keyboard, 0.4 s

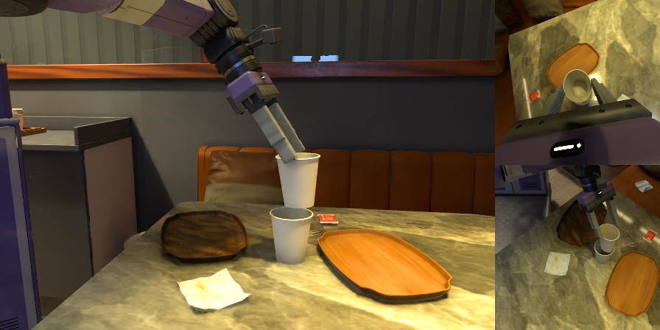R 75 112 678, 53 83 -16, -29 0 -96, 63. Camera 308, 0 20 98, 100 0 0

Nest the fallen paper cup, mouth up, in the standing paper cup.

> a7 f49 w3 i1 j2 x1
